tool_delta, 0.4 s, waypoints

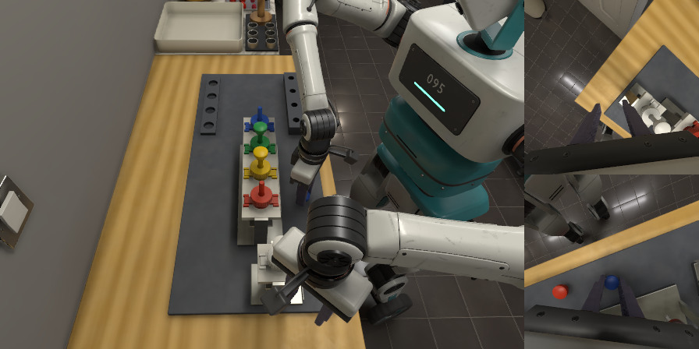R 125 747 509, 0 100 0, -47 0 -88, 31. L 85 582 176, 0 100 0, -76 0 65, 50. Base. Camera 777, 1 79 61, 100 -2 0

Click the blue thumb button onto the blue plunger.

R454482368500500500490 L500500500
